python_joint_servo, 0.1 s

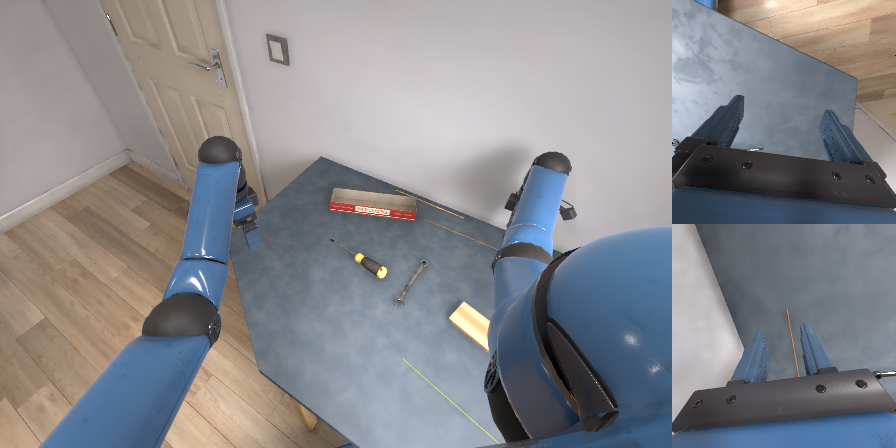R joints 56 50 49 0 -99 -89, 423 -731 84, 0 0 -100, -54 84 0, 40. L joints -25 55 55 0 -110 -55, 652 -47 177, 0 0 -100, 98 17 0, 94. Torso joints 620. Base. Head -25 48. Camera 102 -34 764, 61 -28 -74, -42 -91 0
right.servo_j([0.985, 0.865, 0.857, 0.000, -1.723, -1.558])
right.gripper.move(0.040)
left.servo_j([-0.429, 0.963, 0.955, 0.002, -1.922, -0.967])
left.gripper.move(0.094)
torso.move(0.620)
base.move(0.000, 0.000, 0.000)
head.move(-0.438, 0.837)

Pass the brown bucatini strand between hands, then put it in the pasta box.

right.servo_j([0.985, 0.867, 0.873, 0.000, -1.741, -1.558])
left.servo_j([-0.429, 0.970, 0.961, 0.002, -1.936, -0.967])
torso.move(0.592)
